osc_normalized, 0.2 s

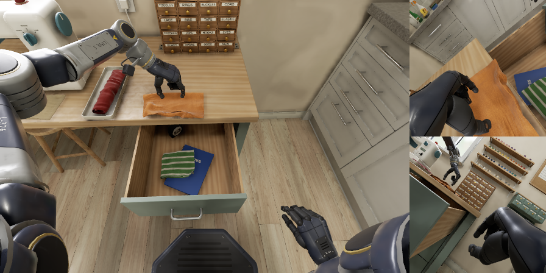R 224 -240 169, 70 25 -67, 63 22 75, 6, tips 16 32 124, 16 61 125, 6 43 75, -10 40 66, -21 39 59. L 618 123 277, 0 0 -100, -3 100 0, 39, tips 15 -10 124, 15 -84 125, 7 -44 74, -10 -40 66, -21 -39 59. Base. Head 0 55. Camera 105 1 744, 57 0 -82, 0 -100 0

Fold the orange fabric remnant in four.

[0.000, 0.000, 0.000, 0.000, 0.000, 0.000, 0.88, 0.000, 0.000, 0.000, 0.000, 0.000, 0.000, 0.000, 0.000, 0.000, 0.000, 0.000, 0.000, 0.000, 0.000, 0.000, 0.000, -0.004, -0.043, 0.000, 0.000, 0.000, 0.19, 0.000, 0.000, 0.000, 0.000, 0.000, 0.000, 0.000, 0.000, 0.000, 0.000, 0.000, 0.000, 0.000, 0.000, 0.000, 0.000, 0.000, 0.000, 0.000, 0.000]
